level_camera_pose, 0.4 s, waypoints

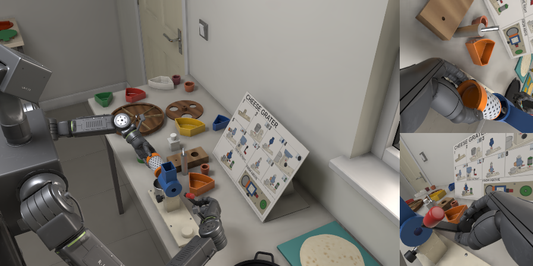R -26 1019 1001, -62 42 66, 71 -3 70, 17, tips 12 25 104, 18 54 105, 4 55 105, -10 50 103, -23 51 92. L -191 1017 1240, 44 -1 -90, -46 -86 -21, 48, tips 12 -8 105, 17 -67 105, 3 -69 105, -10 -63 102, -23 -64 92. Base. Camera 1151, -1 59 81, 100 2 0
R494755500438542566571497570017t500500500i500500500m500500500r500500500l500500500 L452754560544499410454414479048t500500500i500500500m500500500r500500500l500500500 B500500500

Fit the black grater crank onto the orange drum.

R486755504442520579582514556001t501514496i499491497m500495498l500501500 L452755560544500410455414478033t503469493i499517497m501512497r500502500
